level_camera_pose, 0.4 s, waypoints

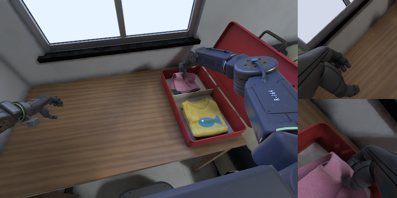R 203 547 612, 3 99 -12, -24 12 96, 7, tips 6 30 103, 18 49 105, 3 51 105, -11 49 102, -23 45 92. L -367 444 287, 10 98 17, -5 18 -98, 39, tips 12 -13 105, 18 -65 105, 3 -65 106, -11 -65 102, -23 -67 92. Base. Head -12 52. Camera 618, 0 79 61, 100 0 0
R551637403503599488476512596007t500500500i500500500m500500500r500500500l500500500 L408611322510598517495518402039t500500500i500500500m500500500r500500500l500500500 B500500500 E500500

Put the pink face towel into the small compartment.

R551636403502600492476508597012t507496501i500504500m501501499r500504500l500507500 Lt500499500m500501500l500501500
